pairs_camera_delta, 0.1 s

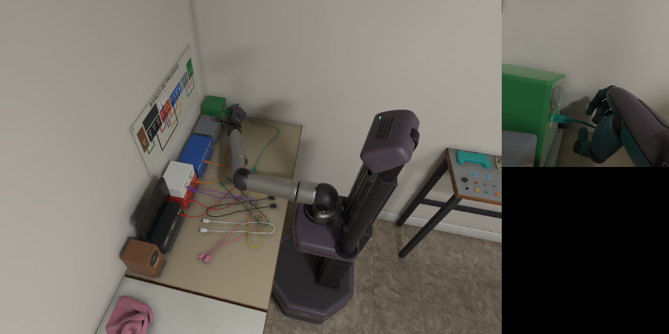R -104 -316 1772, -24 -13 96, 41 -91 -2, 13, tips 18 28 106, 17 67 108, 6 44 76, -10 40 66, -21 39 60. Base. Camera 1220, 0 -63 -78

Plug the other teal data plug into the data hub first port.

position x=+11 y=+8 z=-46 rotation rx=-3.0 ry=-5.1 rz=-5.5 grip=+1 thumb thumb_x=+0 thumb_y=+0 thumb_z=+0 index index_x=+0 index_y=+1 index_z=+0 middle middle_x=+1 middle_y=+0 middle_z=-1 ring ring_x=+0 ring_y=+0 ring_z=+0 little little_x=+0 little_y=+0 little_z=-1 | base forward=+0 left=+0 turn_left=+0.0
